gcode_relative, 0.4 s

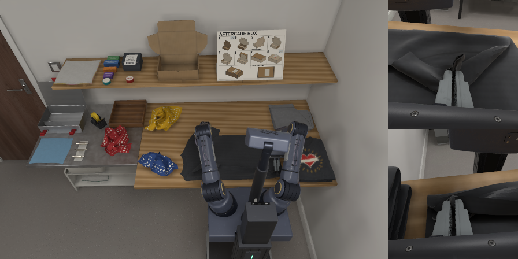R 331 -232 836, -83 1 -56, 1 100 0, 6. L 413 238 847, -83 1 -56, 1 100 0, 4. Base. Camera -720 259 2449, 66 3 -75, 1 -100 -3

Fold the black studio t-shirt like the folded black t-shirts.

T1 G91 G1 X1.9 Y0.2 Z-4.2 A0.0 B0.4 C0.0 S7.3
T2 G91 G1 X5.0 Y0.3 Z-12.5 A0.0 B0.3 C0.0 S0.4
